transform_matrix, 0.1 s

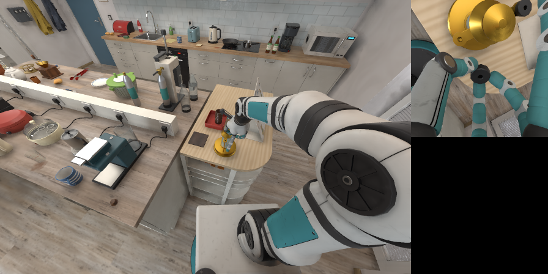R 506 19 227, 32 -1 -95, -11 -99 -3, 22, tips 0 -17 147, 95 -31 142, 12 17 147, -12 16 147, -93 -30 143. Base. Camera 17 185 777, 65 -2 -76, -2 -100 0
matrix: 0.941 -0.114 0.317 0.506 -0.118 -0.993 -0.008 0.019 0.316 -0.029 -0.948 0.227; gripper: 0.022; thumb: 0.000 -0.017 0.147; index: 0.095 -0.031 0.142; middle: 0.012 0.017 0.147; ring: -0.012 0.016 0.147; little: -0.093 -0.030 0.143
base: 0.000 0.000 0.000

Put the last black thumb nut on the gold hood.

matrix: 0.985 -0.056 0.164 0.515 -0.057 -0.998 0.001 0.045 0.164 -0.010 -0.986 0.231; gripper: 0.008; thumb: 0.000 -0.010 0.143; index: 0.094 -0.030 0.144; middle: 0.008 0.012 0.145; ring: -0.009 0.011 0.144; little: -0.093 -0.031 0.143
